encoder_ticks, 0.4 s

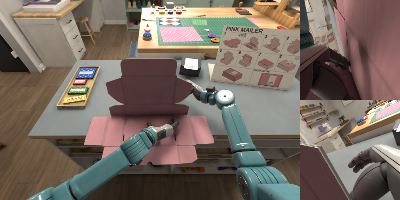R joints 33 10 -4 77 74 -56 13, 606 -101 893, -1 94 -34, 100 1 0, 78, tips 17 1 125, 21 94 125, 4 94 125. L joints 24 12 -55 105 -8 -43 -36, 482 -50 814, 83 4 -56, -9 99 -6, 96, tips 13 10 124, 21 -101 126, 4 -102 125. Torso joints 277. Base. Head 0 48. Camera 158 0 1331, 67 0 -74, 0 -100 0
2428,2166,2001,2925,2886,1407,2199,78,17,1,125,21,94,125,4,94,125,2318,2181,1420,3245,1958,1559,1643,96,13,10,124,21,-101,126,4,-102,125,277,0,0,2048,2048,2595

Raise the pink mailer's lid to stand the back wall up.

2310,2208,1967,3127,2807,1417,2308,82,19,-2,125,21,95,125,4,94,125,2317,2184,1419,3236,1966,1562,1644,91,15,5,125,21,-101,126,4,-101,125,277,0,0,2048,2048,2595
